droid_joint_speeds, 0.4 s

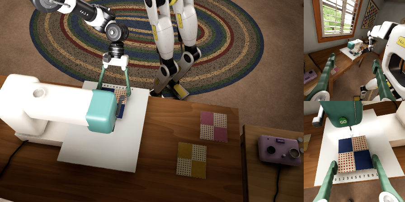R joints 17 78 -92 125 73 -58 -106, 222 -575 104, 47 -46 -76, -70 -72 0, 117. L joints 79 46 -40 110 -60 38 -109, 458 92 563, -19 -95 -26, -98 17 9, 124. Torso joints 545. Camera 749 -804 985, -38 33 -86, 60 80 4

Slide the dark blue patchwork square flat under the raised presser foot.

[0.05, 0.05, 0.02, -0.07, -0.27, 0.00, 0.25, 0.13, 0.00, 0.00, 0.00, 0.00, 0.00, 0.00, 0.00, 0.00, 0.000]
